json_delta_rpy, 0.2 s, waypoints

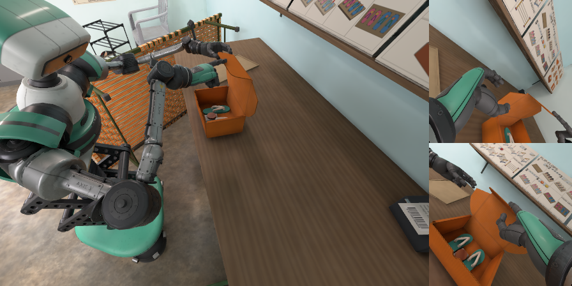R 589 -3 986, 41 20 -89, 80 40 46, 0, tips 39 83 86, 29 147 92, 5 40 64, -10 37 58, -21 38 54. L 695 253 986, 15 -99 -3, -99 -15 1, 50, tips 15 -15 124, 23 -79 125, 7 -80 125, -10 -40 66, -21 -39 59. Base. Camera 477 -595 1369, 12 65 -75, 97 -23 -4

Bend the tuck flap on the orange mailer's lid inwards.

{"right": {"position": {"x": -3.3, "y": -0.2, "z": -17.6}, "rotation": {"roll": -1.5, "pitch": 2.6, "yaw": 0.0}, "grip": 0.01, "thumb": {"thumb_x": 0.2, "thumb_y": -0.1, "thumb_z": -0.1}, "index": {"index_x": -1.9, "index_y": -12.0, "index_z": 12.9}, "middle": {"middle_x": 0.0, "middle_y": -0.5, "middle_z": 0.5}, "ring": {"ring_x": -0.1, "ring_y": -0.6, "ring_z": 0.6}, "little": {"little_x": 0.4, "little_y": 0.1, "little_z": -0.2}}, "left": {"position": {"x": 0.0, "y": 0.6, "z": 1.0}, "rotation": {"roll": 0.0, "pitch": -0.1, "yaw": 0.0}, "thumb": {"thumb_x": 0.1, "thumb_y": 0.3, "thumb_z": 0.0}, "index": {"index_x": 0.0, "index_y": -0.1, "index_z": 0.0}, "middle": {"middle_x": 0.1, "middle_y": -0.1, "middle_z": 0.0}, "little": {"little_x": 0.2, "little_y": 0.1, "little_z": -0.1}}}
